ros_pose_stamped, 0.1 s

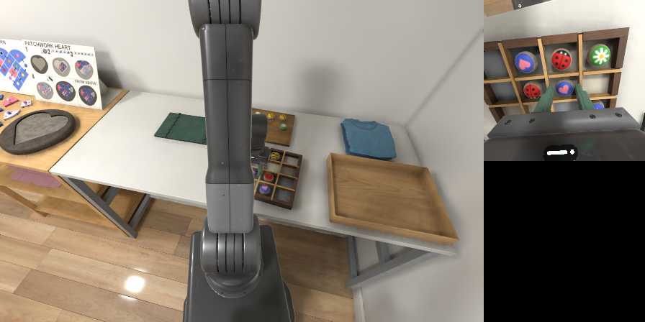R 391 -97 861, 0 0 -100, 41 91 0, 43. Base. Camera -92 -8 1512, 63 -6 -77, -10 -100 0
pose: {position: {x: 0.3914, y: -0.0969, z: 0.8608}, orientation: {x: -0.210, y: -0.978, z: 0.000, w: 0.002}}
gripper: {position: 0.0428}
base: {forward: 0.0000, left: 0.0000, turn_left: 0.000}

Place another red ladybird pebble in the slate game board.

pose: {position: {x: 0.3924, y: -0.0971, z: 0.8692}, orientation: {x: -0.210, y: -0.978, z: 0.000, w: 0.002}}
base: {forward: -0.0001, left: -0.0001, turn_left: 0.000}
